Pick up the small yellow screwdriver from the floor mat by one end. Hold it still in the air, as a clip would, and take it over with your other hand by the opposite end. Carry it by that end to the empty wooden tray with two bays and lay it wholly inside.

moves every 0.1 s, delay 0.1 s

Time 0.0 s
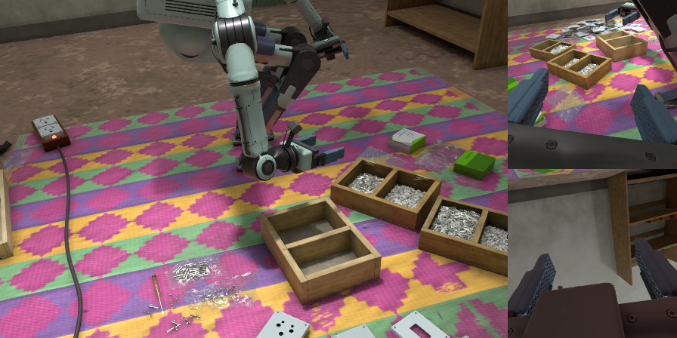C532 R537648516578516560439503579094e483569508 L559635647502514401404526502094e513571681

hold
R500503500e500503500 L500503500e502501502
R500510500e499510500 L500510500e505504506
R500519500e499519501 L501519500e505512507
R501525500e500526503 L501525500e504521505
R501526500e500528504 L501526500e503523504
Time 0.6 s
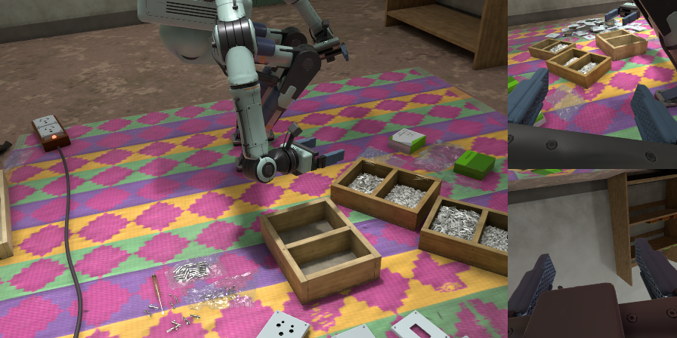C532 R537652517578516560439503579094e483575509 L559639646502514401404526502094e515575682

R500522500e500524505 L501522501e501521501
R499515500e499517505 L500515501
hold
hold
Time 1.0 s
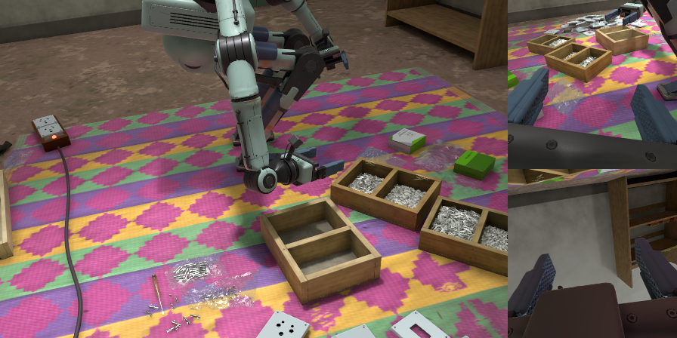C532 R537659517578516560439503579094e483581510 L559646647502515401404526502094e514581681

hold
hold
hold
R498501497498501502500
R495503494496501505493
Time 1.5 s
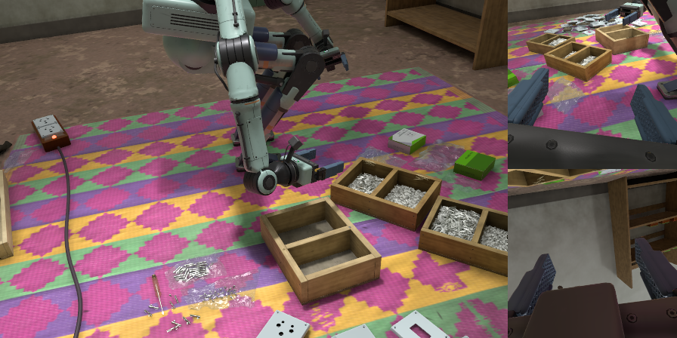C532 R537659516578516560439503579094e483581510 L559646647502514401404526502094e514582681

R491505490493503510500
R488507488490504515491
R486509486487505520500
R483511485484505525494
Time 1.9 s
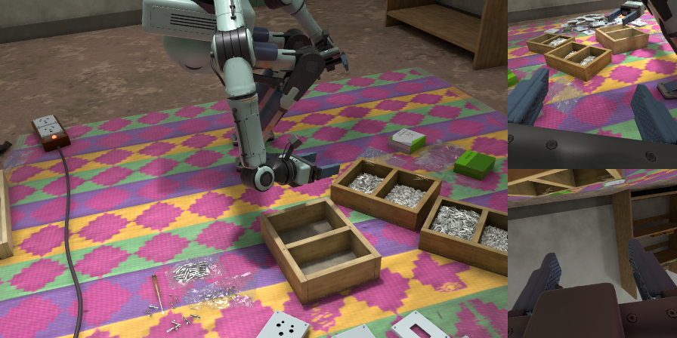C532 R535661513578530555442503581080e481570501 L559646647502514401404526502094e514582681

R481512485482506528500
R479512484482507530493
R477512485482507531500
R477512485482507532493
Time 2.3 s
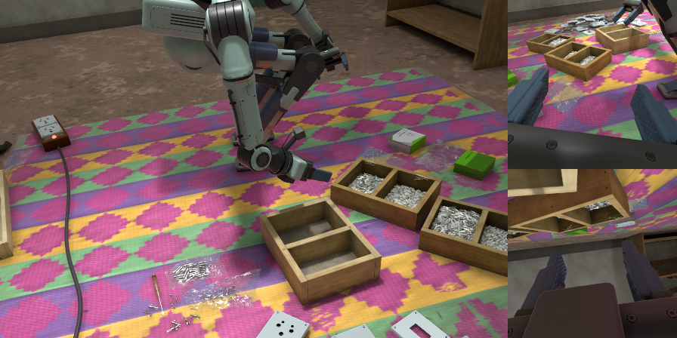C532 R529665508568561541447502585067e482553491 L559646647502514401404526502094e514582681

R477513485483508533500
R476514488484508533493
R478513492487506530500e454502501
R479510493489505527500e443517507 Le501497503
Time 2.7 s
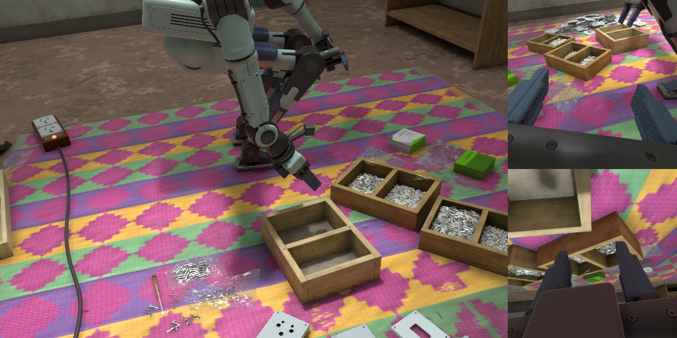C532 R522669503544588521455502589053e477545489 L559646647502514401404526502094e514582681

R482508491491505524493e454522510
R483510487489506524500
R483513487488506526500
R484515490488506525500
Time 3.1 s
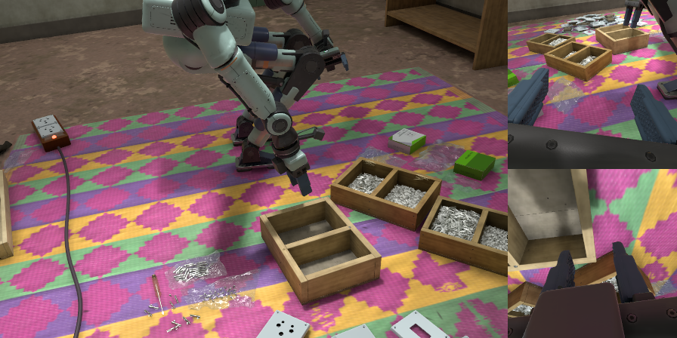C532 R516673501518598509460499591046e467552491 L559646647502515401404526502094e514582681

R487515492489506523500
R490514495492504518500e525516506
R494513497495503512500 Le501497504
R496510499497502507500
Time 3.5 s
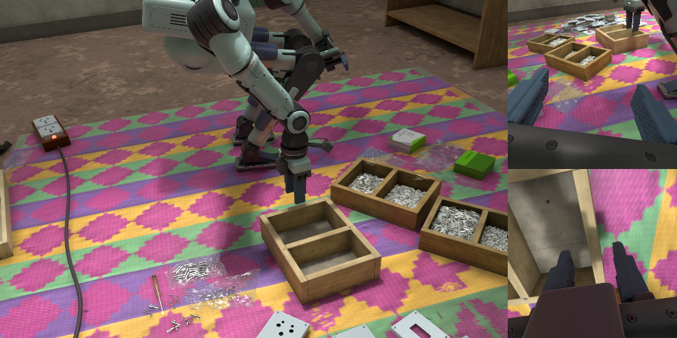C532 R512677499494600498465500594046e476557493 L559646647502515401404526502094e514582681

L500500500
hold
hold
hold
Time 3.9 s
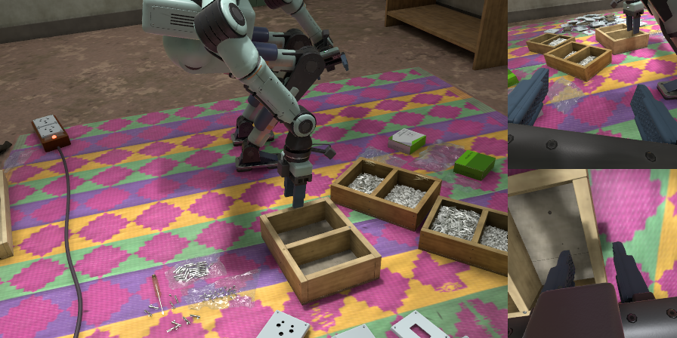C532 R511679498490599496467500594046e477558493 L559646647502514401404526502094e514581682

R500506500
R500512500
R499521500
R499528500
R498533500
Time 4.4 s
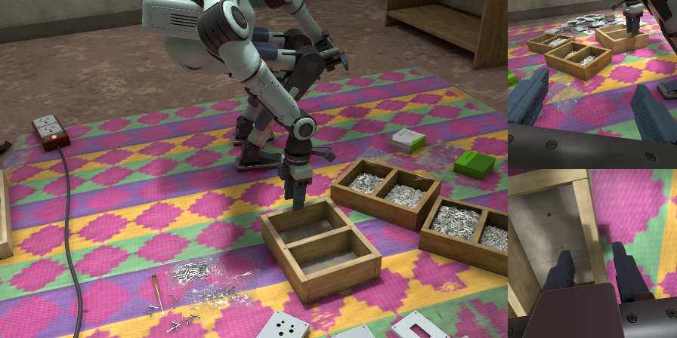C532 R511684498490599496467500594046e479562496 L559646647502514401404526502094e514581682

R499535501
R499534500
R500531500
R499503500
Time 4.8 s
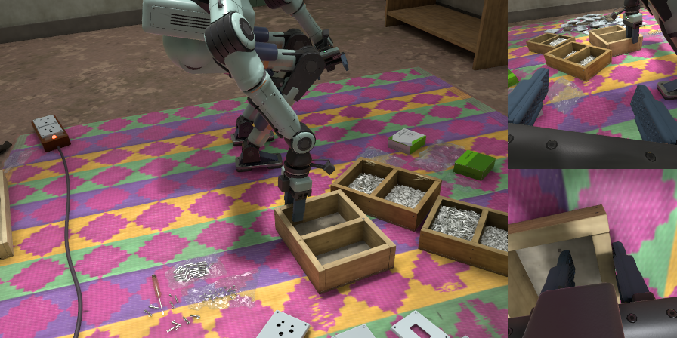C532 R511691498490599496467500594046e481567498 L559646647502514401404526502094e514581682

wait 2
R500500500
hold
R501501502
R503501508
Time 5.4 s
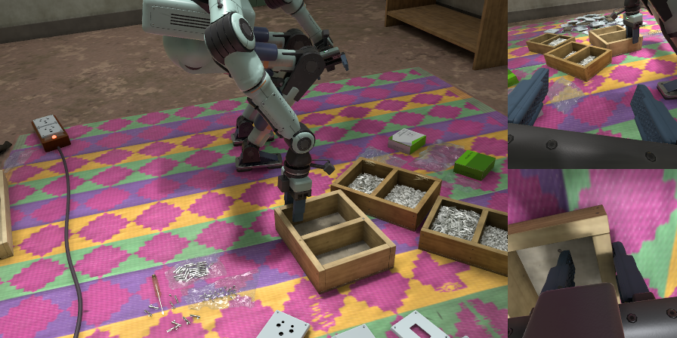C532 R511691499490599496466500594046e481567499 L559646647502514401404526502094e514581682

R507504514
R514509518500499500500
R520514517
R523518514500498500500
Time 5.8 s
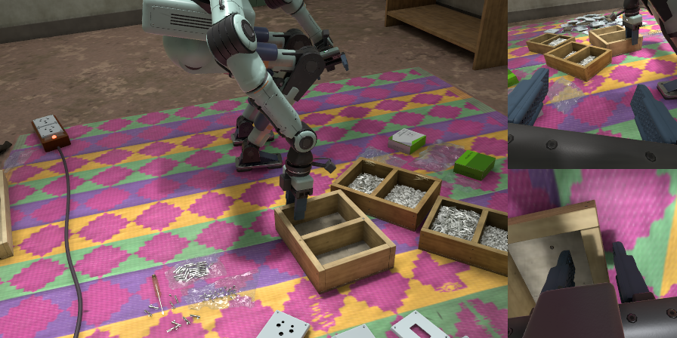C532 R514693503490599496466500594046e484570501 L559646647502514401404526502094e514581682

R521520510
R515519506
R509516503
hold
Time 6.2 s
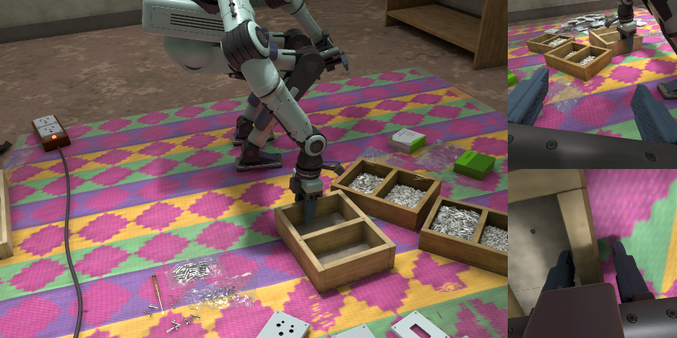C532 R519698506490599496465500594046e489574505 L559646647502514401404526502094e514581682

R501505501
hold
R500500500500500500460
R500500500500500500460
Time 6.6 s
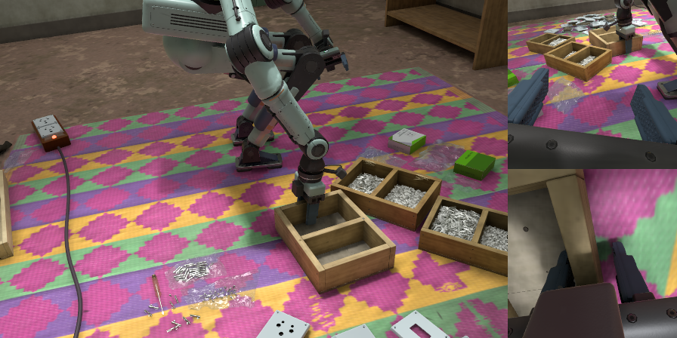C532 R520701506490599496465500594046e490577507 L559646647502514401404526502094e514581682

R500500500500500500460
R500500500500500500490
R500500500500500500490
R500500500500500500490
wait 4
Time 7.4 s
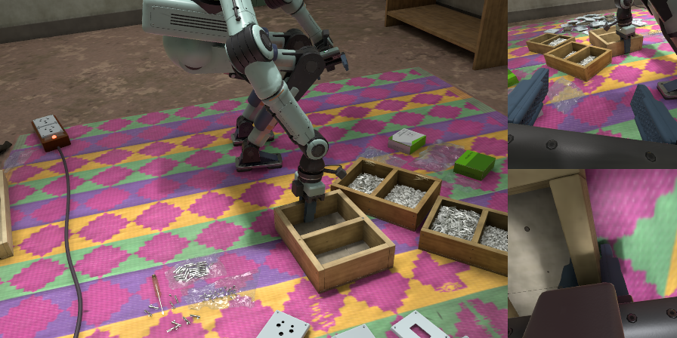C532 R520701506490599496465500594020e490576507 L559646647502514401404526502094e514581682

R501495499
R501489499499500500500
R501480499
R500471498500499500500e490478481
R498458496502499501500e487470475 Le500500500
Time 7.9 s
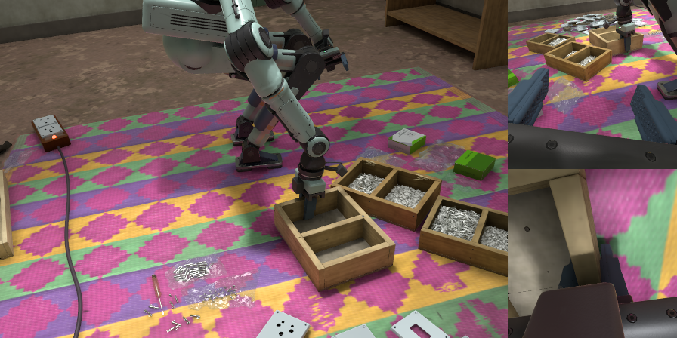C532 R520696507489599499465497593020e490573504 L559646647502515401404526502094e514581681

R495450495505497502500
R489443493508495504500
R483439491511493505500
R477439488513491506500
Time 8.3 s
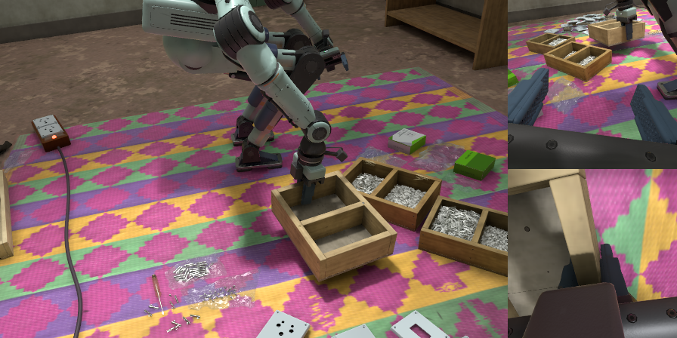C532 R517680506484598510460484590020e485560495 L559646647502515401404526502094e514581681

R473442487513490506500e478459481
R471448485513489507500 Le500500501
R470453484513489508500
R469457483512488508500
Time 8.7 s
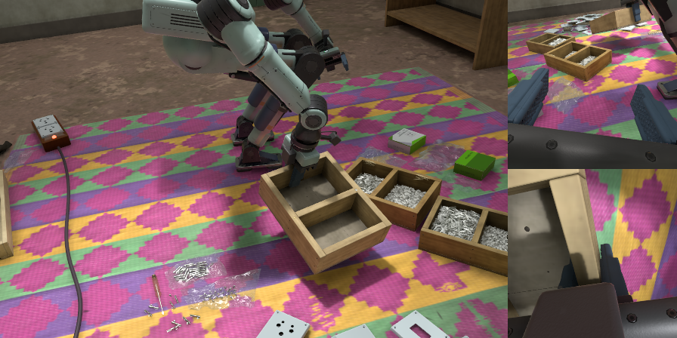C532 R508663502473593525452464580020e479549490 L559646647502514401404526502094e514581681

R468460482511488509500
R467463482510487509500
R466464482510487510500
R466466481509487511500
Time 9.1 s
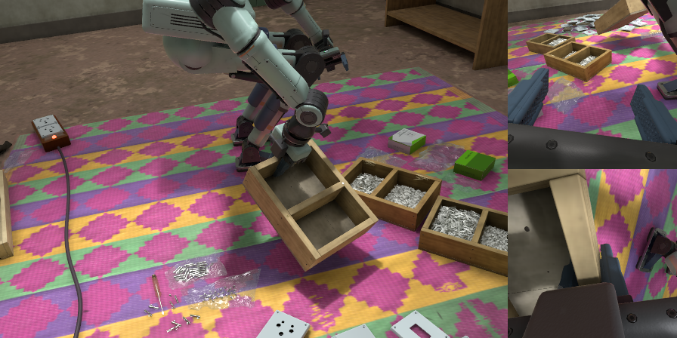C532 R497651497457584534447446565020e477543488 L559646647502514401404526502094e514581682

R466467481508487512500
R465468480507487513500
R465468480507487514500
R464469478506487514500
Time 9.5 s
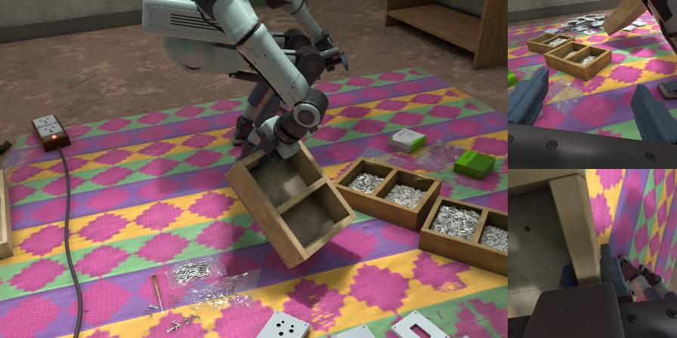C532 R485641491439571535448431550020e479539487 L559646647502515401404526502094e514581682

R464471478505487515500
R463473477504487515500e502493499
R463474477503487515500
R462475477502487515500
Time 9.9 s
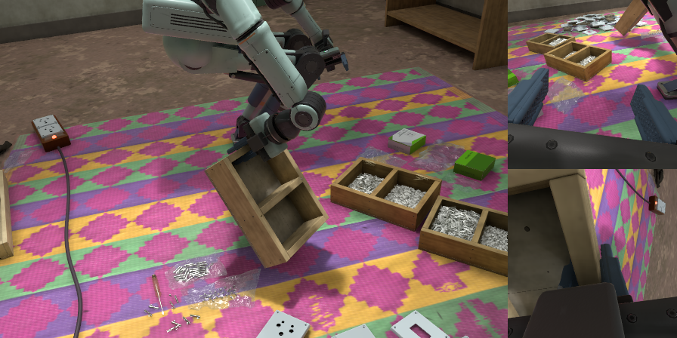C532 R473632484423556530456419538020e481538487 L559646647502515401404526502094e514581682

R462477476501487516500
R462479476500487516500
R461480475499486517500
R461482474498486517500
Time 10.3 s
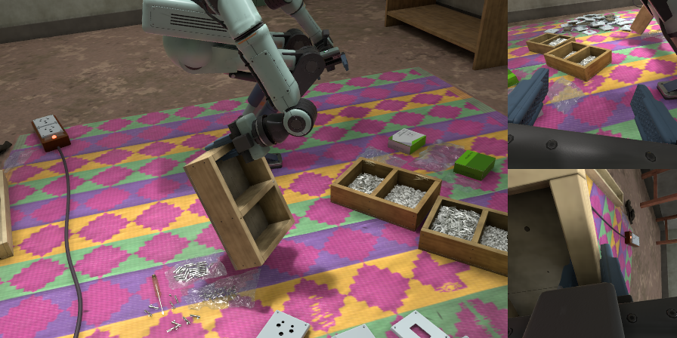C532 R460625476410539518467410530020e482538487 L559646647502515401404526502094e514581682

R461484474497486517500
R460486473496487516500
R459488473495487516500e494511502
R458490472494487515500
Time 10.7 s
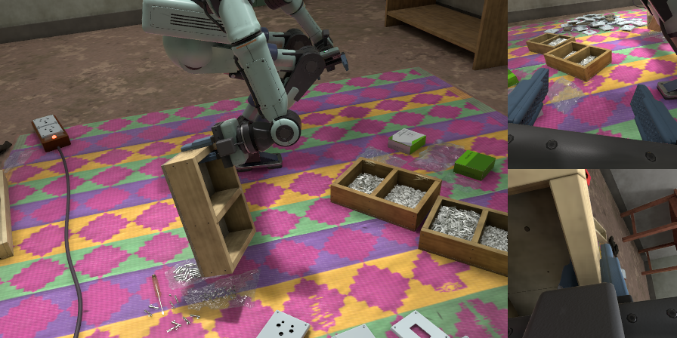C532 R447621468402521503481406529020e483541488 L559646647502515401404526502094e514581681

R458492472492486515500
R456493471491485514500
R456495470489485513500
R454497469488485511500
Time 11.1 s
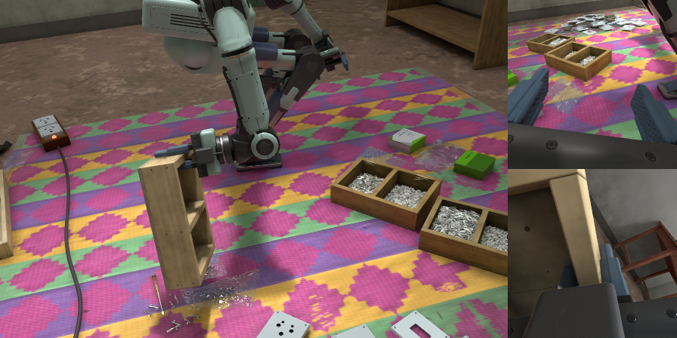C532 R433619459401503486492407535020e480547489 L559646647502515401404526502094e514581681

R454499469487484509500
R457503471488484505500
R461509473490484502500
R468516478492486499500
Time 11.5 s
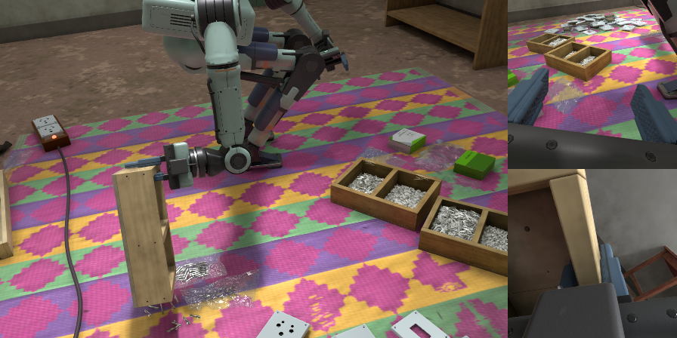C532 R419621449405493469492411545020e475554492 L559646647502515401404526502094e514581681

R475521483493489499500
R484521489495493498500
R491518494
R496511497
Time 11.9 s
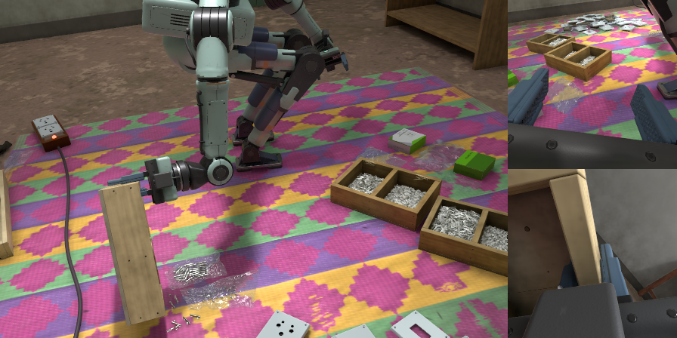C532 R413628445408492460486413548020e472563496 L559646647502515401404526502094e514581681

hold
hold
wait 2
R500498500497500500500
R502499499
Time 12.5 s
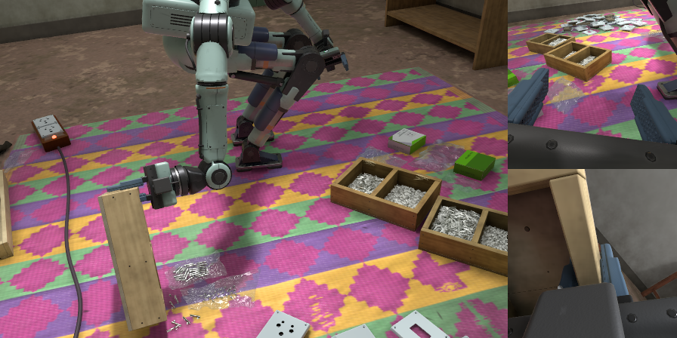C532 R412629444409493460486413548020e471565497 L559646647502515401404526502094e514581681

R504500498
R505501497
R505502496
R505502496
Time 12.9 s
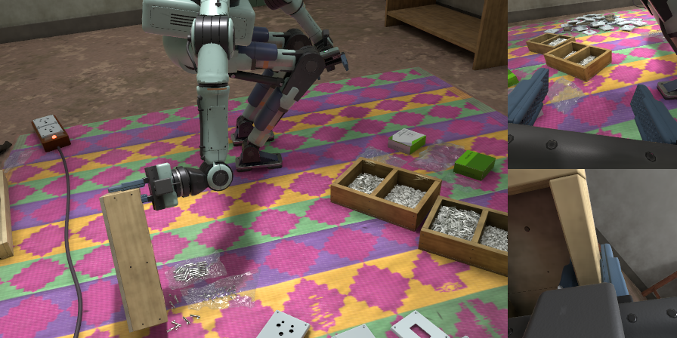C532 R413630444409492460486414548020e472567498 L559646647502515401404526502094e514581681

R503503498
R502503499
R500503500
R500502499497500500500
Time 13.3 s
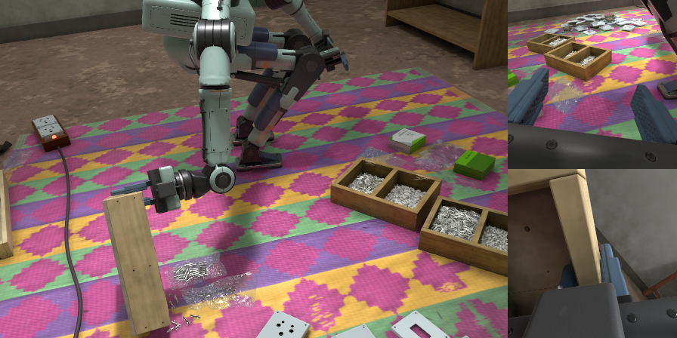C532 R414632443409493460486414548020e472569500 L559646647502515401404526502094e514581681

R500502500
hold
R500501500
hold
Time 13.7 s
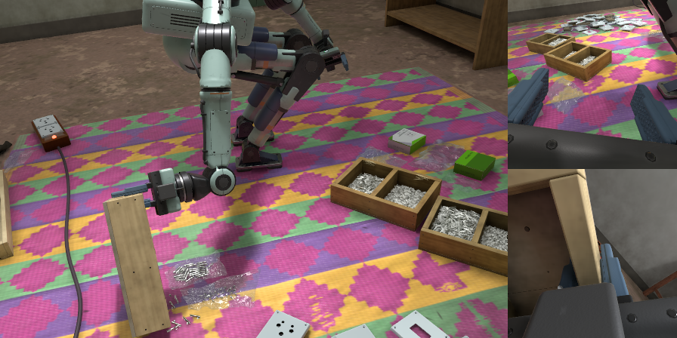C532 R414632443409492460486414549020e472571501 L559646647502515401404526502094e514581681

hold
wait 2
R500500503
R499500505
R498499508
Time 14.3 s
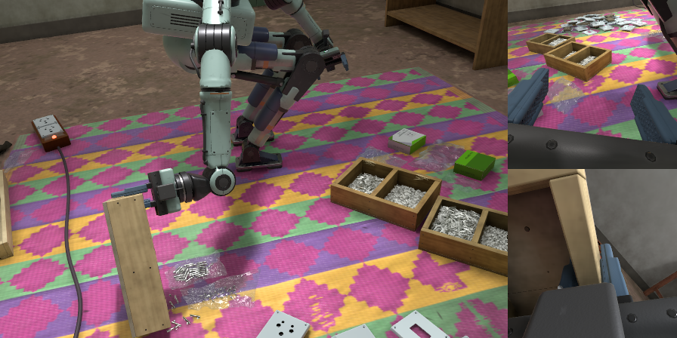C532 R414632443409492460486414550020e472571501 L559646647502514401404526502094e514581681

R497499511
R496499514
R495499516
R495499517
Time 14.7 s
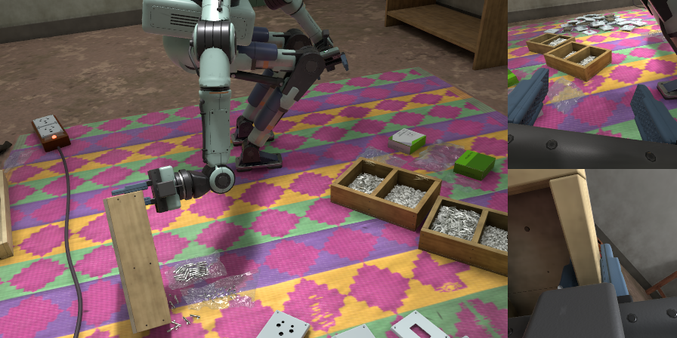C532 R413632446409492460485416551020e472568499 L559646647502514401404526502094e514581681

R495499518
R495499518e494493496
R494499518
R495499516
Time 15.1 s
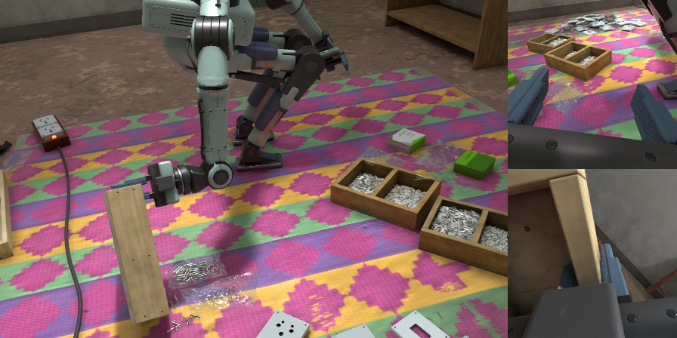C532 R412632452409492460485416551020e470565497 L559646647502514401404526502094e514581682

R495500515
R496500514
R496500512501500501500
hold
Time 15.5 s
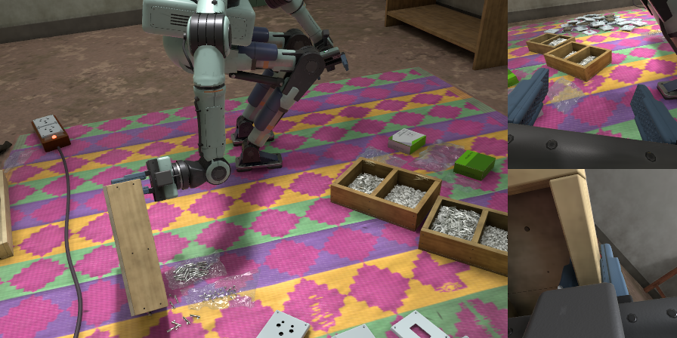C532 R410632457409492460485416552020e469564497 L559646647502514401404526502094e514581682

hold
hold
hold
R499499505
R498499508
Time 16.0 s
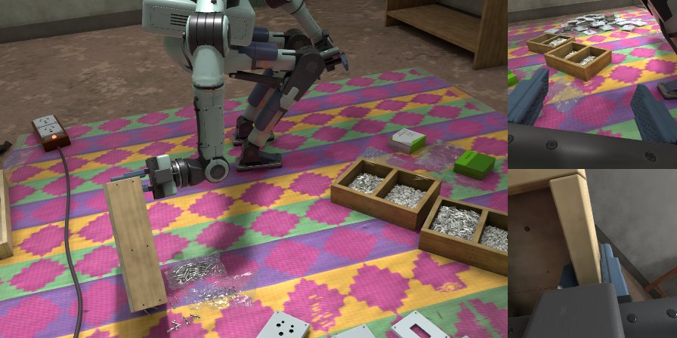C532 R410632458409492460485416552020e469564497 L559646647502514401404526502094e514581682

R496499512
R495499515
R494499519
R494499522
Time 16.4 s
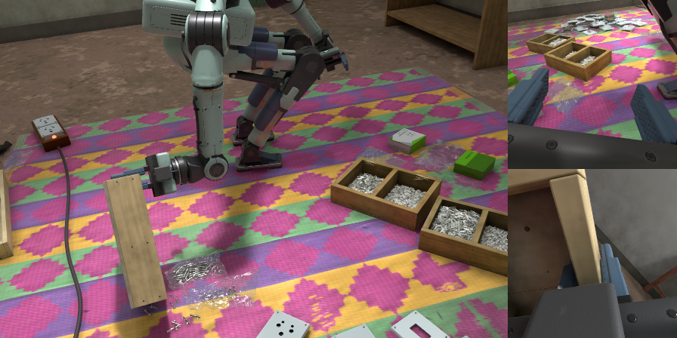C532 R409632462409492460485415551020e469563496 L559646647502514401404526502094e514581682

R494499524501502501500
R494499525501503501500
R495499527500505501500
R496499527500505501500
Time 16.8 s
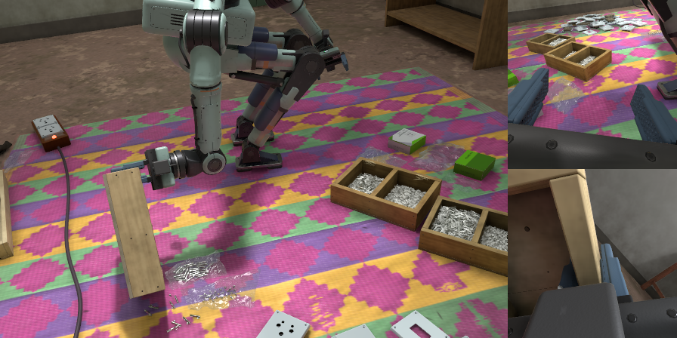C532 R407632469408493462486415551020e468562496 L559646647502515401404526502094e514581682

R497499528500506501500
R498500528501507501500
R499500528501507501500e495499501
R500500528502507501500e494500501
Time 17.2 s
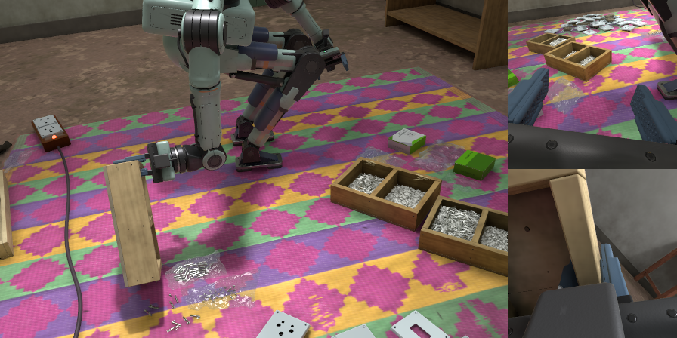C532 R406632478406492468490415552020e467562496 L559646647502515401404526502094e514581682

R502500529502507501500
R503500528502507501500
R504500527501506501500
R503500525501505501500
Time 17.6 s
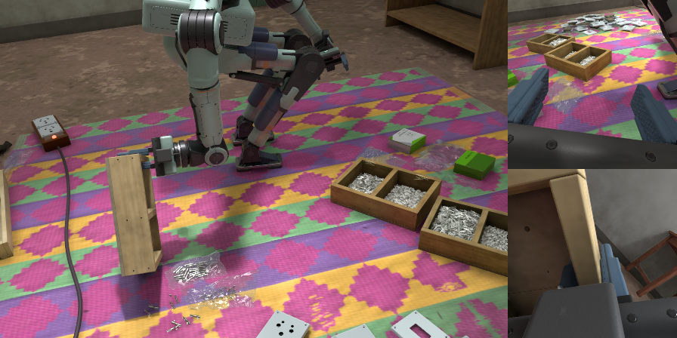C532 R407632487403492476494415552020e466562496 L559646647502514401404526502094e514581682

R503500521
R503500518502502500500
R503500514
R502500511
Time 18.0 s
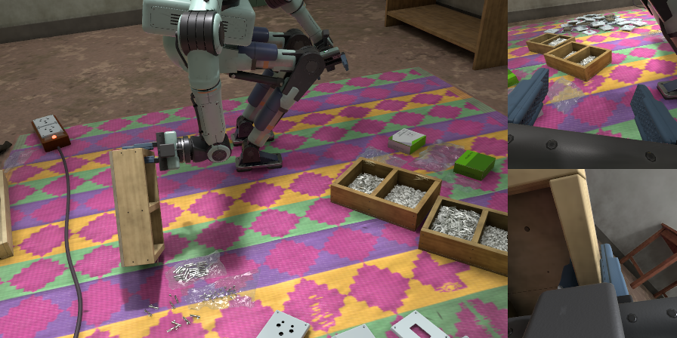C532 R408632494403492479496415552020e466563497 L559646647502515401404526502094e514581683

R502499507
R501499504
R501498501
R500497499
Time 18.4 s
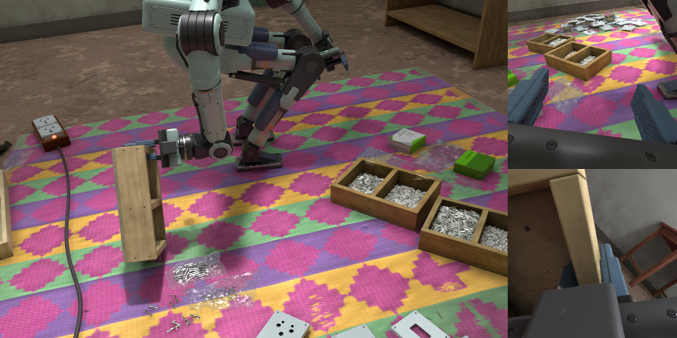C532 R408632496402492479496414552020e466563496 L559646647502514401404526502094e514581683

R500497498
R500496497
R500493496
R500491494498500501500
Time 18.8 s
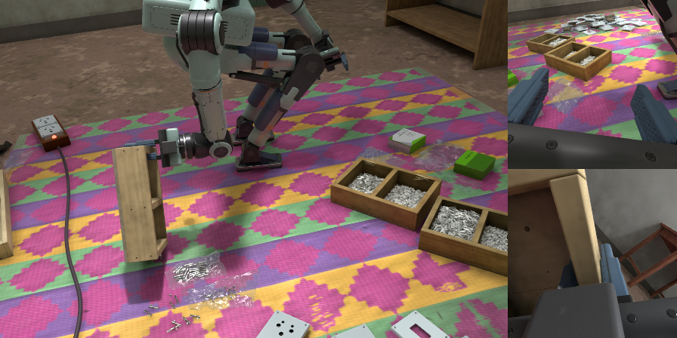C532 R408632496402493479496413550020e466562496 L559646647502515401404526502094e514581683

R500487494
R500486495e496488495
R500488497
hold
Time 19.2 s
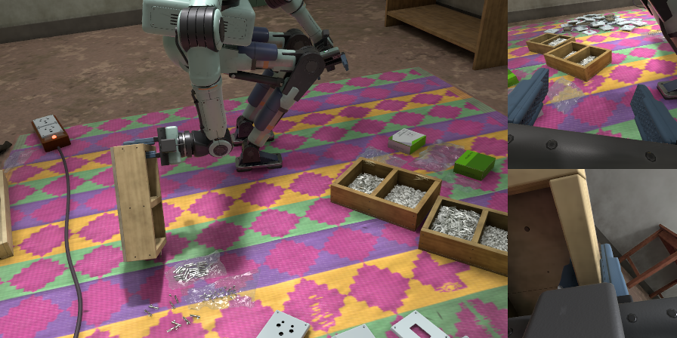C532 R408629494403492479496413550020e465559494 L559646647502515401404526502094e514581682

R500494499
hold
R500497500497500500500
hold
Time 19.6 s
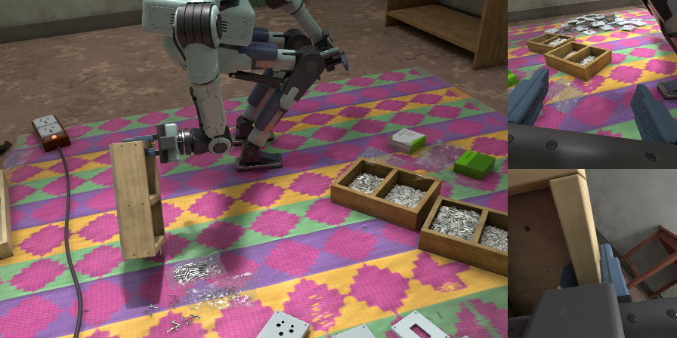C532 R408627494403492479496413550020e465558494 L559646647502515401404526502094e514581682

hold
hold
R501493500498501500500
R504486500
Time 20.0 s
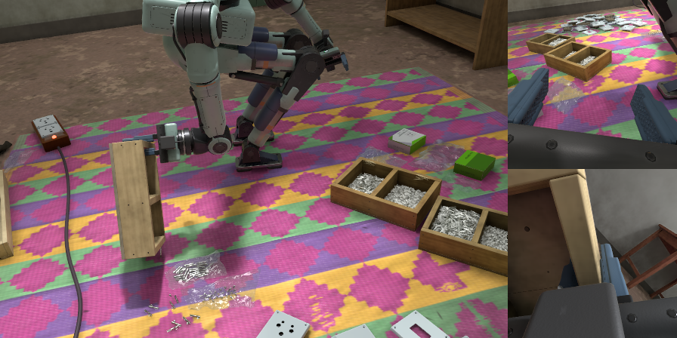C532 R408627494402492479496414551020e465558494 L559646647502515401404526502094e514581682

R510480501500504500500e509482491
R518477502502507501500e518479489 Le500500500
R527481504504510500500
R535485505506512499500
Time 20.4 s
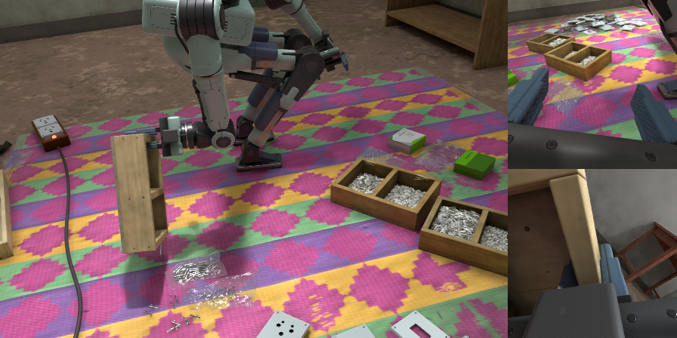C532 R413621494401493485499412547020e469551491 L559646647502515401404526502094e514581682

R542491507507514495500
R547495507508514491500
R549498507508514488500
R549500507507513485500e507478494
